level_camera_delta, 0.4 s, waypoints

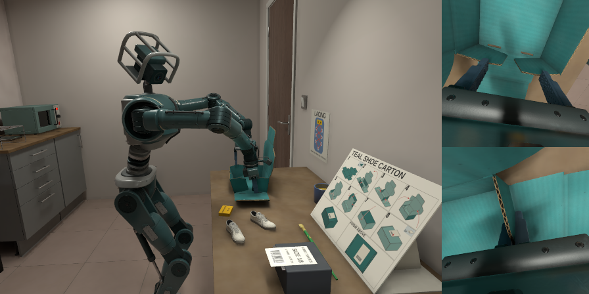R 151 489 1226, 16 99 0, -2 0 -100, 3. L 121 412 1441, -1 100 -1, -100 -1 2, 89. Base. Camera 507, -1 22 98, 100 3 0

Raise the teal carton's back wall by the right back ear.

R492497500500501502519 L509520500500500500482 B500500500
